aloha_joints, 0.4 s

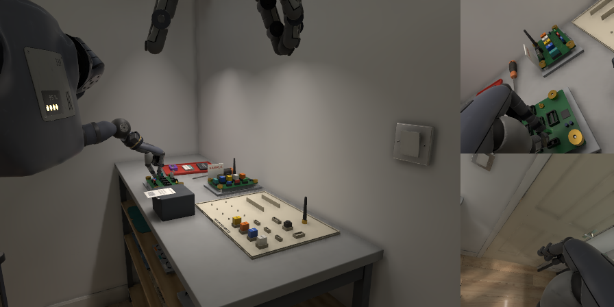R joints 118 73 -77 131 91 -95 58, 400 -270 454, 0 0 -100, 100 0 0, 96, tips 15 -12 123, 21 106 124, 4 106 125, -13 107 122, -28 104 102. L joints -49 18 62 113 61 -53 -15, 185 603 80, 9 4 -100, -87 -47 -10, 0, tips 15 -35 124, 17 -50 125, 7 -45 62, -10 -43 56, -22 -42 51. Torso joints 819. Base. Camera 390 -574 414, 6 97 -21, 100 -6 0
[-0.857, 0.320, 1.080, 1.970, 1.058, -0.929, -0.264, 0.00, 0.015, -0.035, 0.124, 0.017, -0.050, 0.125, 0.007, -0.045, 0.062, -0.010, -0.043, 0.056, -0.022, -0.042, 0.051, 2.064, 1.281, -1.344, 2.294, 1.592, -1.660, 1.010, 1.00, 0.015, -0.012, 0.123, 0.021, 0.106, 0.124, 0.004, 0.106, 0.125, -0.013, 0.107, 0.122, -0.028, 0.104, 0.102, 0.819, 0.000, 0.000, 0.000]

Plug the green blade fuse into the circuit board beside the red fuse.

[-0.853, 0.315, 1.066, 1.926, 1.073, -0.898, -0.311, 0.00, 0.018, -0.050, 0.119, 0.018, -0.043, 0.122, 0.007, -0.045, 0.062, -0.011, -0.042, 0.056, -0.021, -0.041, 0.051, 2.065, 1.280, -1.344, 2.295, 1.593, -1.660, 1.011, 1.00, 0.015, -0.012, 0.123, 0.021, 0.106, 0.124, 0.004, 0.106, 0.125, -0.013, 0.107, 0.122, -0.028, 0.104, 0.102, 0.819, 0.000, 0.000, 0.000]
